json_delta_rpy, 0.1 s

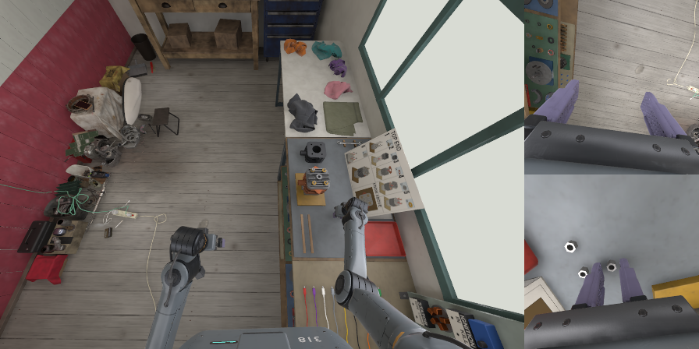R 388 -423 38, 0 0 -100, 13 99 0, 26. L 251 200 288, 0 0 -100, 0 100 0, 94. Base. Head -2 66. Camera 219 -2 1008, 40 -1 -92, -3 -100 0

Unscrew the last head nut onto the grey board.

{"right": {"position": {"x": 2.2, "y": 1.8, "z": 22.7}, "rotation": {"roll": 0.0, "pitch": -0.1, "yaw": -9.7}}}
